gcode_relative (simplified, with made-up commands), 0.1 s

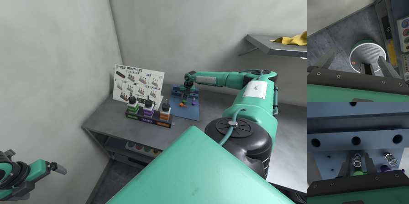R 459 -691 30, 0 0 -100, -74 -67 0, 33. L 436 231 119, 0 0 -100, 0 -100 0, 110. Base. Head -40 44. Camera 117 -54 630, 55 -46 -70, -64 -77 0

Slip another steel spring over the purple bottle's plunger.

T1 G91 G1 X0.0 Y0.0 Z0.0 A0.1 B0.1 C0.0 S16.1
